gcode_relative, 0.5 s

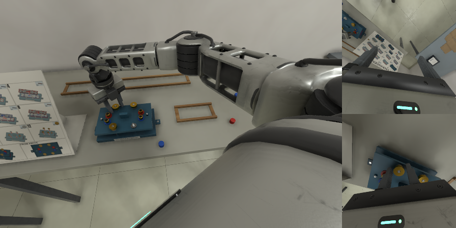R 537 -84 894, 0 0 -100, 15 -99 0, 37. L 411 368 1353, 0 0 -100, 0 100 0, 110. Base. Head -36 52. Camera 101 -44 1329, 50 -36 -79, -59 -81 0

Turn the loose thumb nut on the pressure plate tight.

T1 G91 G1 X0.0 Y0.0 Z0.0 A0.0 B0.0 C-38.2 S0.0
